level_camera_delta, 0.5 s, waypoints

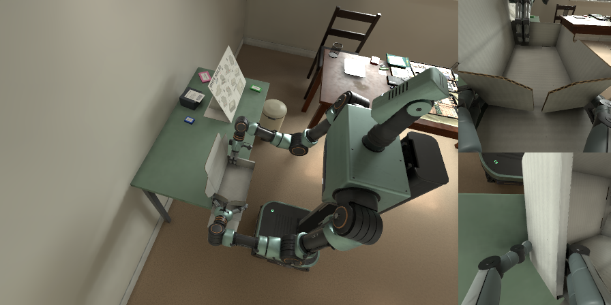R 77 1081 627, -12 90 -42, -24 -43 -87, 7, tips 0 -12 144, 12 13 145, -12 13 145. L 52 1084 400, 26 47 84, 96 0 -30, 126, tips 0 92 133, 12 -86 138, -12 -83 140. Base. Camera 1906, 4 84 53, 100 -5 0

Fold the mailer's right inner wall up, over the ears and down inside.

R500500499506500498507t500497500i500504500m500504500 L500499500t500499501i500501500m500501501 B500500500
